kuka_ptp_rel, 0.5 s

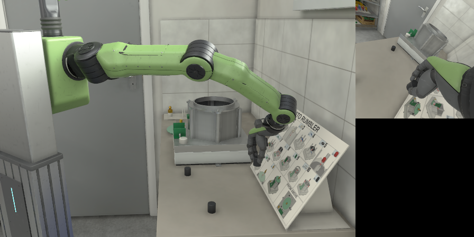R joints -57 103 50 69 61, 349 -607 909, 0 1 -100, 63 78 1, 18, tips 15 29 124, 24 60 125, 6 63 125, -10 43 56. Torso joints 689. Base. Camera -619 -958 1360, 78 54 -30, 57 -82 -2

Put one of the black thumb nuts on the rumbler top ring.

PTP_REL {A1 -0.20, A2 -0.03, A3 0.32, A4 -0.52, A5 -0.10}
GRIP(3.3)
SET_torso({t1 28.6})
